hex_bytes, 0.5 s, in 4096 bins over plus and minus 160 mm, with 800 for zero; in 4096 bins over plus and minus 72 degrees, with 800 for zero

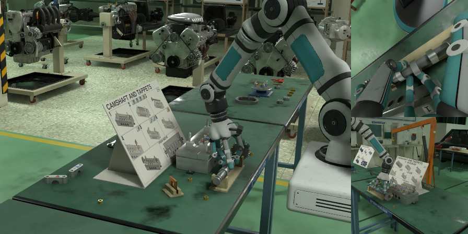R 208 624 1581, 29 95 -11, -89 31 35, 28, tips 0 -18 149, 113 -37 129, 12 19 148, -14 21 147, -113 -37 129. Base. Camera 674, 1 29 96, 100 -3 0

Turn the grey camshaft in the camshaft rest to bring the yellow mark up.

7F87FF7FB79E7FB803FFF80090974477B83186D7A673677C85976279788C82D878800800800
